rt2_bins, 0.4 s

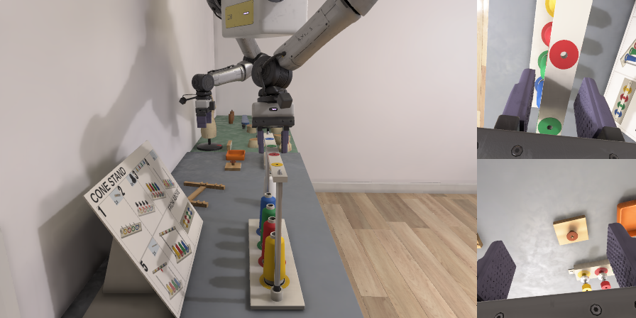R 110 -300 211, 0 0 -100, -57 -82 0, 94. L 236 462 287, 13 26 -96, 88 -47 0, 42. Base. Camera 659 1133 497, -43 -86 -29, -89 45 -1

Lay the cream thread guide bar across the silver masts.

0 128 128 128 128 128 128 0 140 118 161 128 128 128 32 128 128 128
